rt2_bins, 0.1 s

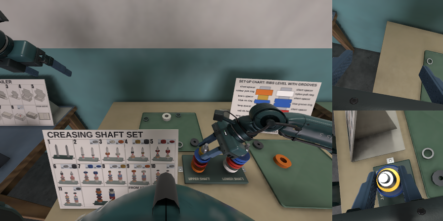R 321 -134 987, 0 59 -81, 100 -1 0, 35. L 502 409 1197, 61 0 -79, 0 -100 0, 110. Base. Head 0 41. Camera 113 0 1359, 75 0 -66, 0 -100 0

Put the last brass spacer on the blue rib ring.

0 128 128 126 128 128 128 199 128 128 128 128 128 128 0 128 128 128 128 128
